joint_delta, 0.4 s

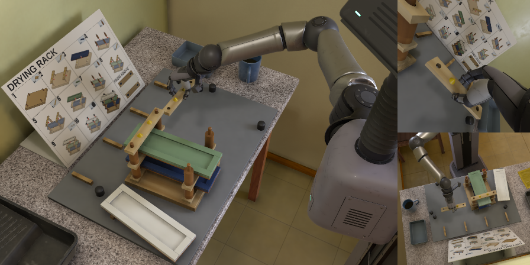R joints 97 71 65 92 -116 -41 46, 553 -353 120, 0 0 -100, 98 -17 0, 22, tips 13 22 104, 20 56 105, 6 56 105, -8 34 49. Torso joints 776. Base. Camera 208 558 1055, 19 -63 -75, -95 -31 1

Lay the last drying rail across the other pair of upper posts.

R578547564614527351493486t503524492i499489497m499488495r500501498 B500500500
